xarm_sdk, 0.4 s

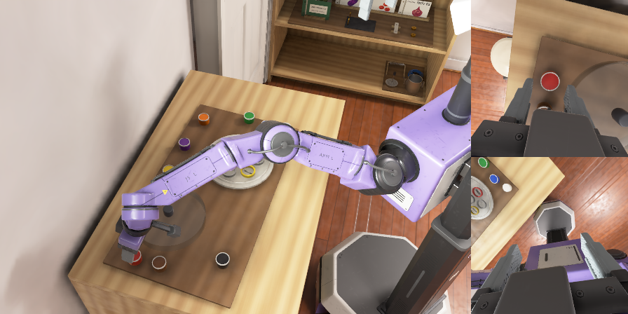R 359 6 450, 0 0 -100, 0 -100 0, 94. L 332 817 81, 21 16 -97, 60 -80 0, 50. Base. Camera -292 965 1096, 53 -40 -75, -60 -80 0
right.set_servo_cartesian([358.9, 5.7, 450.5, 180.0, 0.0, 0.0])
right.set_gripper_position(850)
left.set_servo_cartesian([331.6, 817.5, 80.8, -179.9, -15.0, 36.7])
left.set_gripper_position(456)
base.move(0.0, 0.0, 0.0)

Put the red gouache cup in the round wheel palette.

right.set_servo_cartesian([358.9, 5.8, 450.5, 180.0, 0.0, 0.0])
left.set_servo_cartesian([336.9, 818.6, 41.6, -179.9, -15.0, 36.7])
